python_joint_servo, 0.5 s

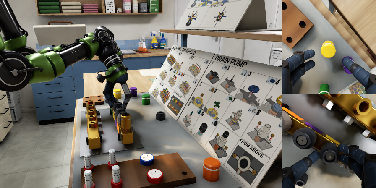R joints -39 18 85 -41 -100 -98, 511 40 92, 0 0 -100, -63 78 0, 36, tips 0 -27 145, 12 26 146, -12 26 147. L joints 12 8 101 -18 -74 -153, 554 359 107, 0 0 -100, 76 65 0, 54, tips 0 36 145, 12 -35 146, -12 -35 146. Torso joints 736. Base. Camera 404 -755 377, 23 93 -30, 97 -25 -2
right.servo_j([-0.688, 0.321, 1.483, -0.716, -1.753, -1.714])
right.gripper.move(0.036)
right.move_thumb(0.000, -0.027, 0.145)
right.move_index(0.012, 0.026, 0.146)
right.move_middle(-0.012, 0.026, 0.147)
left.servo_j([0.215, 0.145, 1.771, -0.320, -1.288, -2.663])
left.gripper.move(0.054)
left.move_thumb(0.000, 0.036, 0.145)
left.move_index(0.012, -0.035, 0.146)
left.move_middle(-0.012, -0.035, 0.146)
torso.move(0.736)
base.move(0.000, 0.000, 0.000)

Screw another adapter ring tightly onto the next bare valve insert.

right.servo_j([-0.595, 0.158, 1.707, -0.230, -1.203, -2.798])
right.gripper.move(0.035)
right.move_thumb(0.000, -0.028, 0.146)
right.move_index(0.012, 0.023, 0.147)
right.move_middle(-0.012, 0.022, 0.147)
left.servo_j([0.216, 0.146, 1.769, -0.320, -1.288, -2.663])
left.move_thumb(0.000, 0.035, 0.145)
